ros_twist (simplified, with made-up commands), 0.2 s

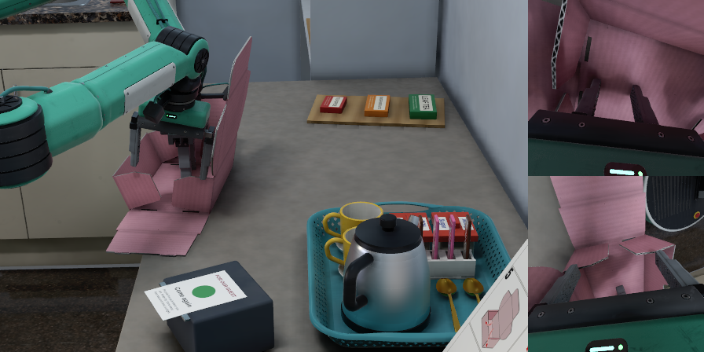R 584 -76 894, -17 13 -98, -98 11 18, 110. L 596 86 815, 1 0 -100, -5 -100 0, 44. Base. Camera 773 -1410 1460, -2 91 -41, 100 1 -3

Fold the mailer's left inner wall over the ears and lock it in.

right_twist: {linear: {x: -0.069, y: 0.019, z: -0.033}, angular: {x: -0.06, y: 0.04, z: -0.14}}
right_gripper: {position: 0.106}
left_twist: {linear: {x: 0.000, y: 0.000, z: 0.000}, angular: {x: 0.00, y: 0.00, z: 0.00}}
left_gripper: {position: 0.044}
cmd_vel: {linear: {x: 0.000, y: 0.000}, angular: {z: 0.00}}
